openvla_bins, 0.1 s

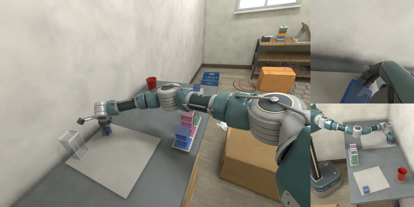R -290 155 834, 10 83 55, -48 -44 76, 50, tips 15 14 124, 24 78 125, 6 78 125, -10 40 64, -21 39 58. Base. Camera 577, -13 -82 -56

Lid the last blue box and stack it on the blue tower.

137 119 130 127 131 131 92 128 130 126 128 125 127 128 125 127 128 128 127 128 128 128 128 128 128
